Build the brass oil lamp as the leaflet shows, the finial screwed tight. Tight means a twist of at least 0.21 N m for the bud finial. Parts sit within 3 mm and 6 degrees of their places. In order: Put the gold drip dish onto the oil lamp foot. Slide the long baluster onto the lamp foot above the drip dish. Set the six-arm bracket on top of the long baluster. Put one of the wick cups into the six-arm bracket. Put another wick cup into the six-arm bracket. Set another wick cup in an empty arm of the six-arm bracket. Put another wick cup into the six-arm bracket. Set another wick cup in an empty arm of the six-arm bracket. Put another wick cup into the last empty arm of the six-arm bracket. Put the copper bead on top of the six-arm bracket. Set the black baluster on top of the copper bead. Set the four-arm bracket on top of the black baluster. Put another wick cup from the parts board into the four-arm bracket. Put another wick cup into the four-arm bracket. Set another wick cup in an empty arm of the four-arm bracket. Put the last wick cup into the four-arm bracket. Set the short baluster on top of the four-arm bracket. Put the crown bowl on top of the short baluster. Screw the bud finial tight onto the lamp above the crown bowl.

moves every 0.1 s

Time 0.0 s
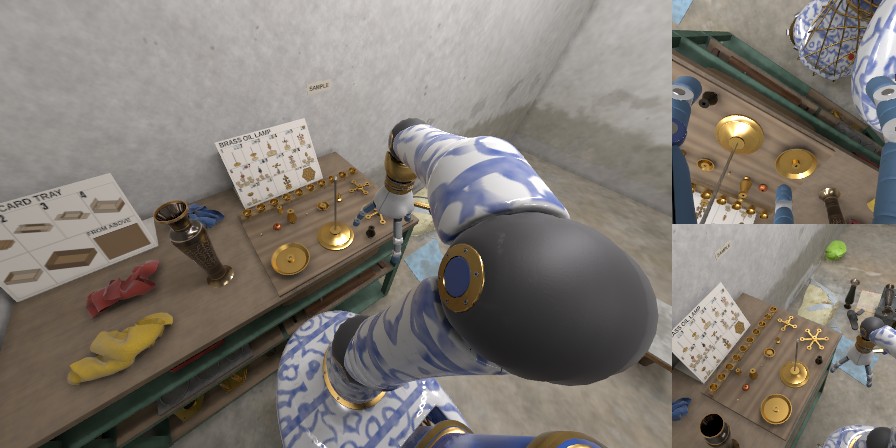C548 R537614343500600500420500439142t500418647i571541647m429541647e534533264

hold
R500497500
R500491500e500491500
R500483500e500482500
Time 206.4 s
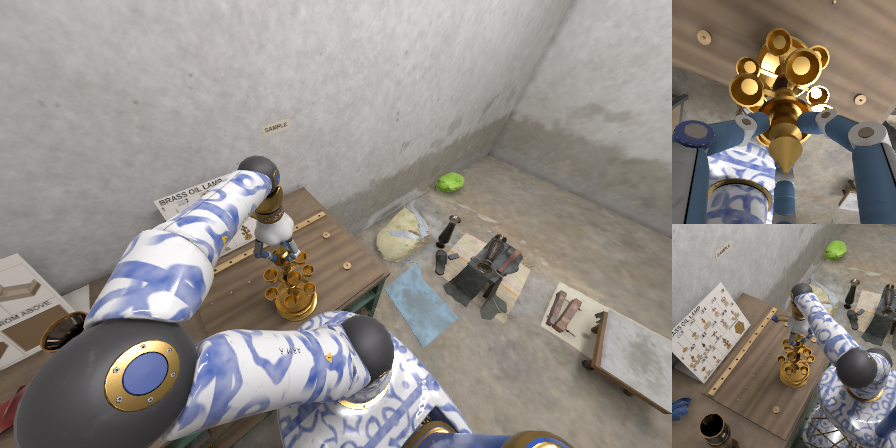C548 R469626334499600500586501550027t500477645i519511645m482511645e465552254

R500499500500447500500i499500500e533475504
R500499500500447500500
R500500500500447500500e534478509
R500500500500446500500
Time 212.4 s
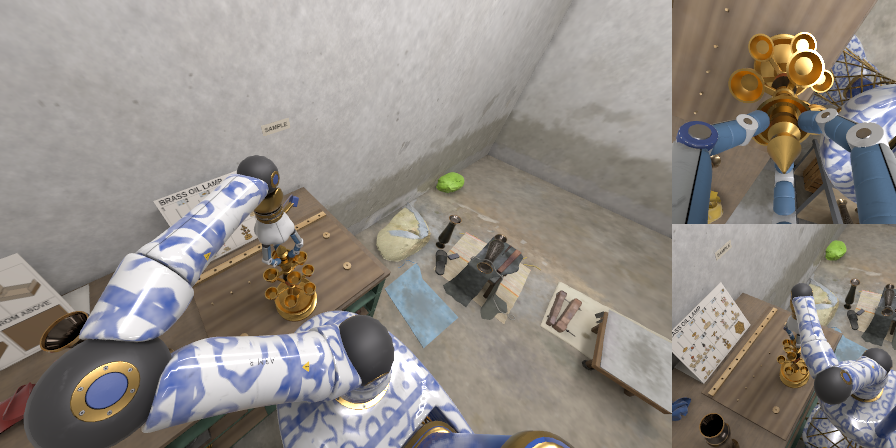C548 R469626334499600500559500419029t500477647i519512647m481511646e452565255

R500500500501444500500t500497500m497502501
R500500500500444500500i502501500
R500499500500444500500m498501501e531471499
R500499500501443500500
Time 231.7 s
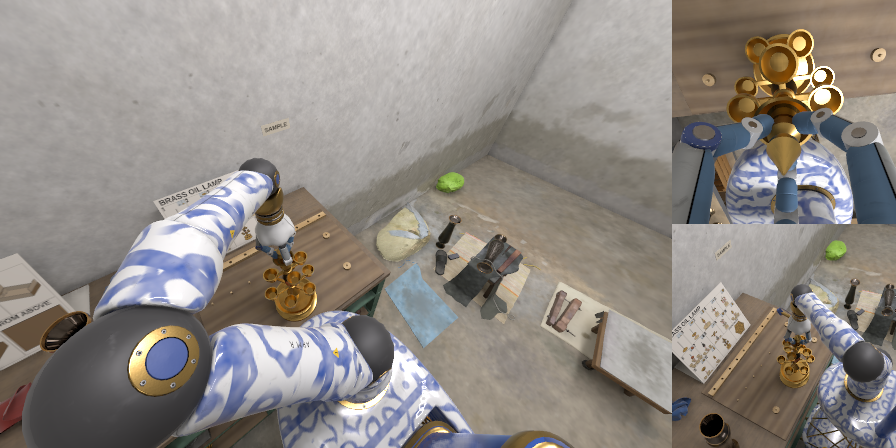C548 R469627334500600500600500501019t500482645i517507645m487511644e469548255

R499498501500518500500
hold
hold
R499498501501514500500i464482470m527471472
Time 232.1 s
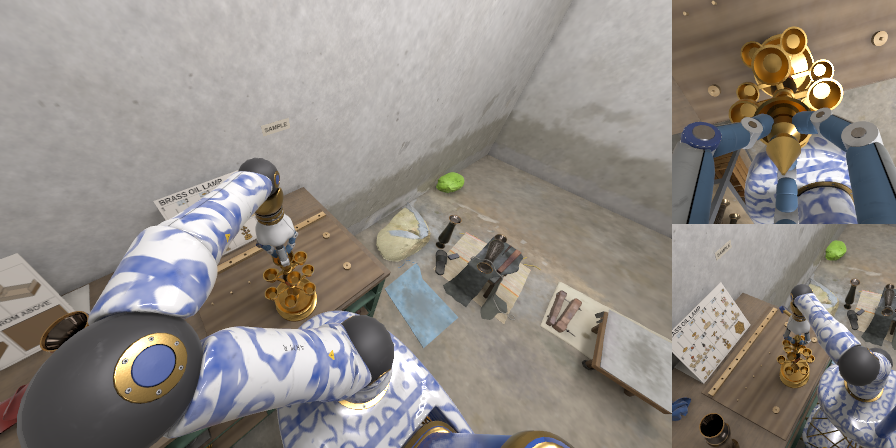C548 R469627334500600500599500485019t500482645i517507645m487511644e466550255

R499499501501526500500e483515498
R499499501500519500500
hold
R499498502500502501500t501529482i463484470m525470473
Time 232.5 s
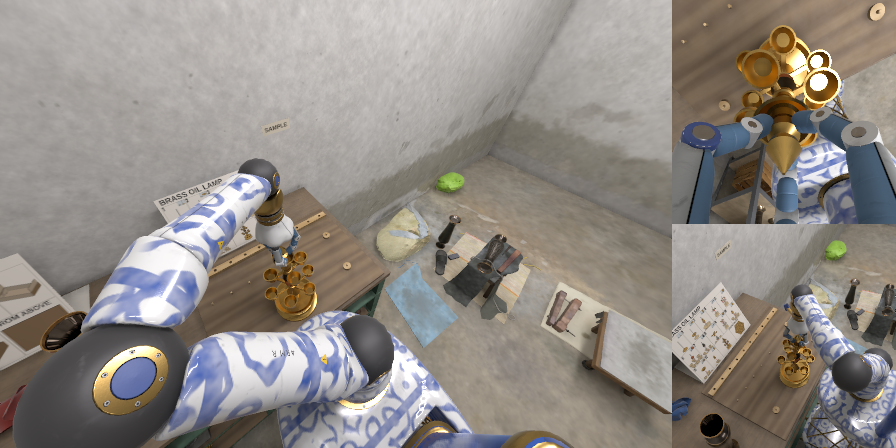C548 R469627334500600500593500462019t500482645i517506645m488511644e462554254

hold
Rt501523487i470487479m523476479
Rt500508496i489495495m508492495
Rt500499500i500499500m499500500
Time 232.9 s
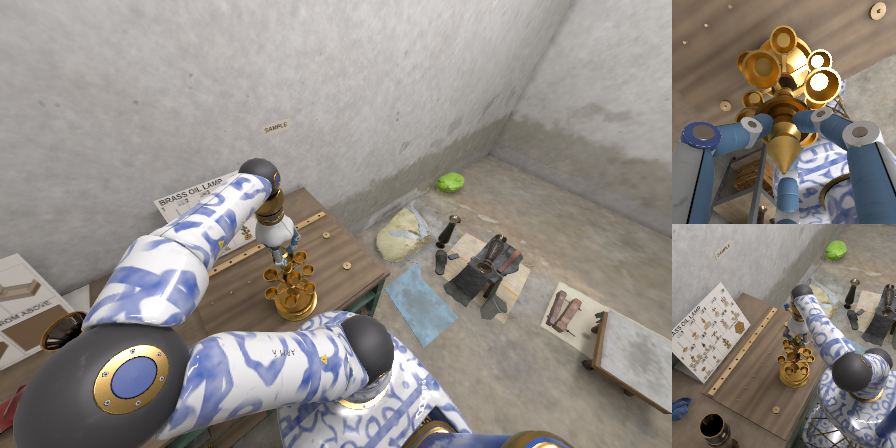C548 R469627334499600500592501461020t500481645i518507645m488512645e462554254

Rt500499500i501500500m499500500
Rt500498500i501500500m499499500
Rt500498500i501501500m499499500
Rt500496500i502501500m497499499
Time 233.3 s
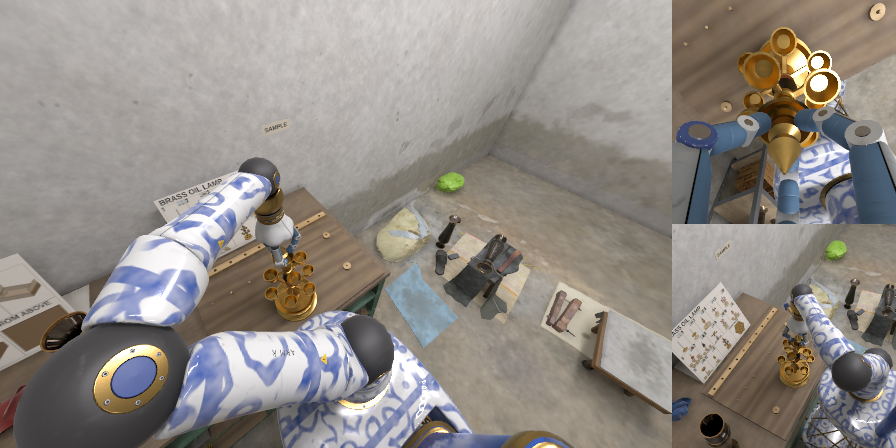C548 R469627334499600500592501461027t500478645i520508646m485515646e462554254

R500500500t500498500
R500500500
hold
R500498500
R500490500m501500500
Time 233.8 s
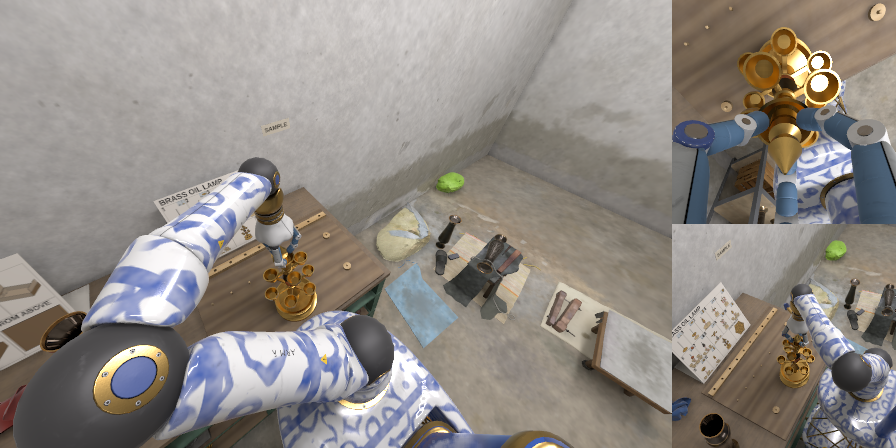C548 R469627334499600500592501461029t500477645i521509646m483514645e462554254

R500481500
R500472500i501501500m499500500
R501466502t500498500i501503500m496500501e504497500
R506468509500502500500t500497501i502504501m495500502
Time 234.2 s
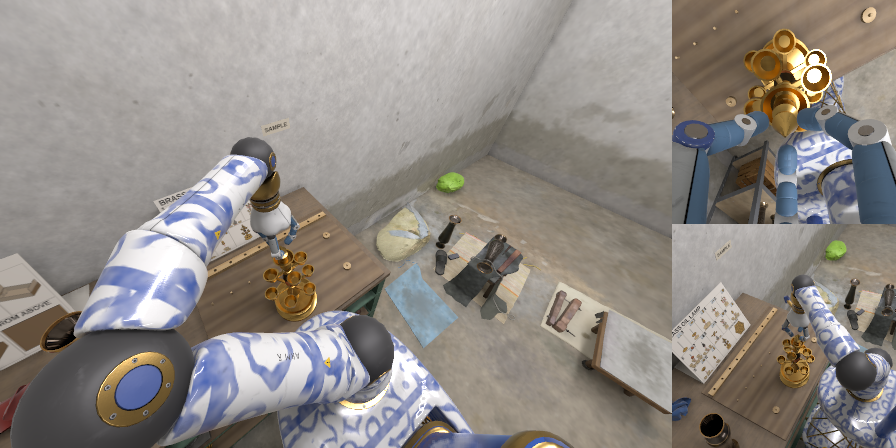C548 R469615334499600501592501461031t500476645i522510646m482514645e464553253

R511474519499505499500m495500502
R518484531499509500500i501502501
R524495539500513500500
R526505542500515500500m499500500
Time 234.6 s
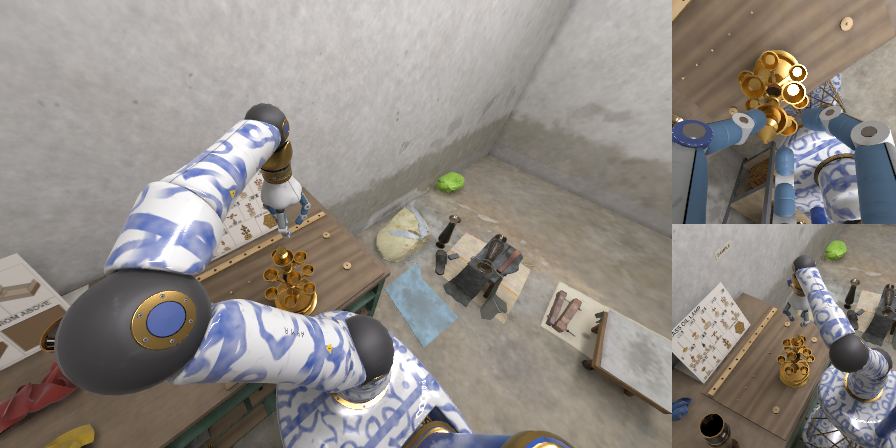C548 R476608346499600500586501449036t500474646i523513647m478514647e465548266

R526513542500515500500i500501500e497500546
R526516541501515500500t500499500
R525516540501514500500
R522512533501511500500
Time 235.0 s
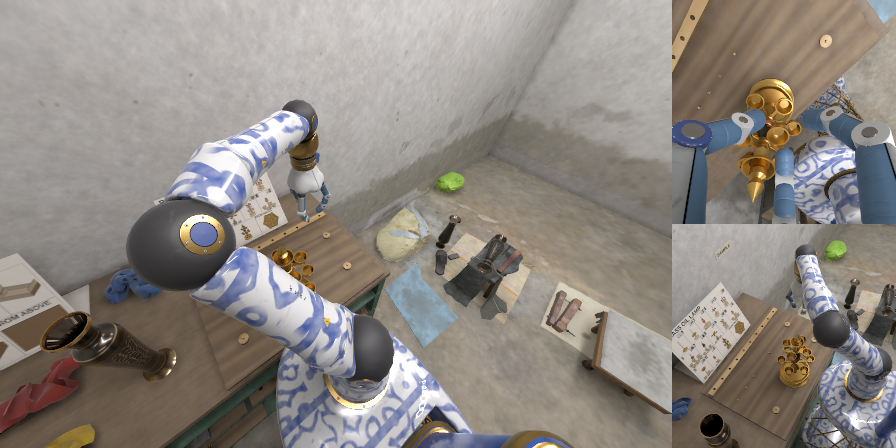C548 R487614364499600499573500432037t500473646i523514647m477514647e465549287

R516506525502507500500
R508502513502503499500
R503501504
hold
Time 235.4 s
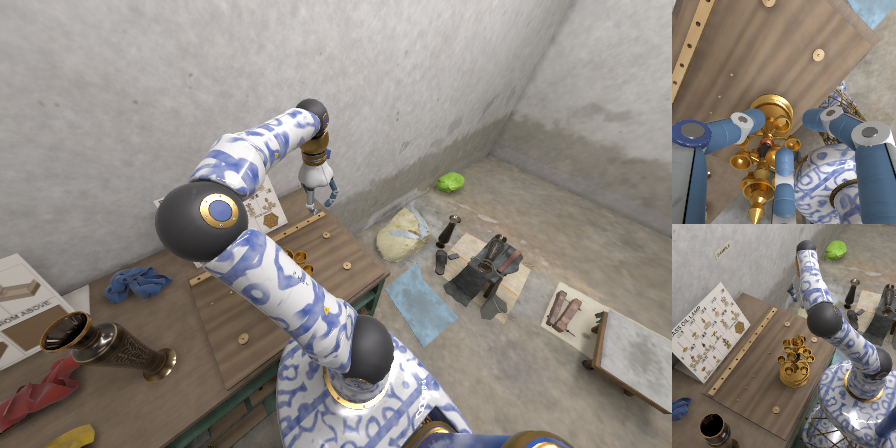C548 R491615371500600500569500427038t500473646i523514647m477514647e466551294

R500500500
hold
hold
hold
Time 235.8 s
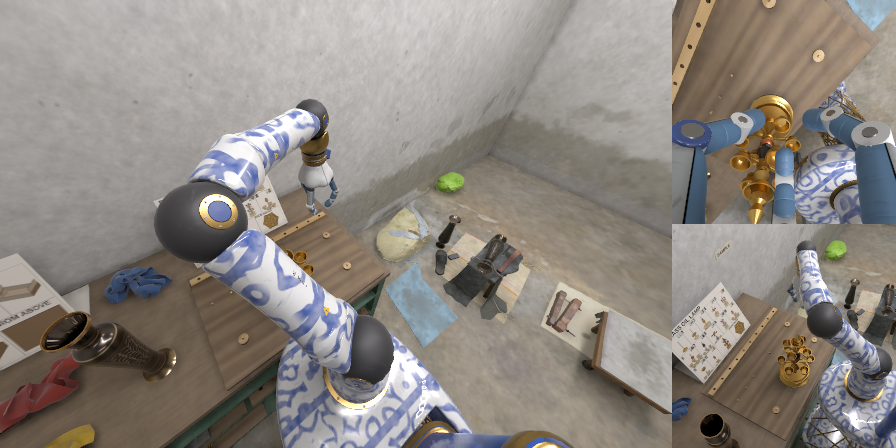C548 R491616371500600501569501427038t500473646i523514647m477514647e466551294

hold
hold
hold
hold
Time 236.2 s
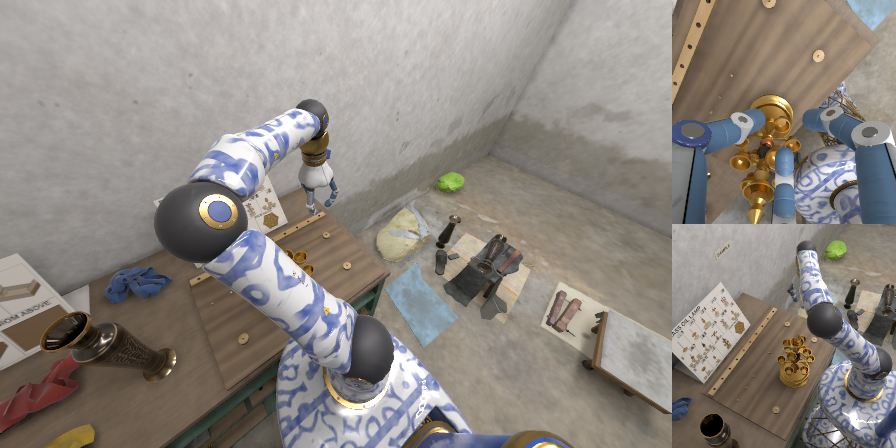C548 R491616371500600501569501427038t500473646i523514647m477514647e466551294

done
